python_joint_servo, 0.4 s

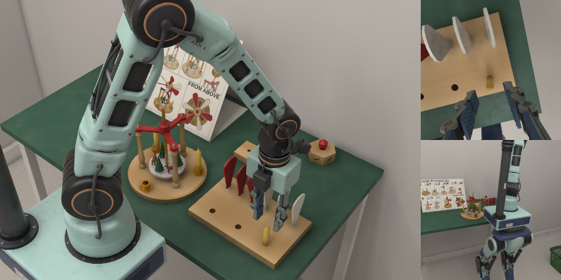R joints 41 17 10 130 -6 32 -28, 332 -193 121, 1 -1 -100, 2 -100 1, 42. Torso joints 369. Base. Camera -363 -606 1061, 57 48 -67, 64 -77 0
arm.servo_j([0.721, 0.302, 0.169, 2.274, -0.096, 0.565, -0.494])
arm.gripper.move(0.042)
torso.move(0.369)
base.move(0.000, 0.000, 0.000)

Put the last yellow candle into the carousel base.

arm.servo_j([0.742, 0.344, 0.197, 2.281, -0.138, 0.519, -0.452])
arm.gripper.move(0.028)
torso.move(0.370)
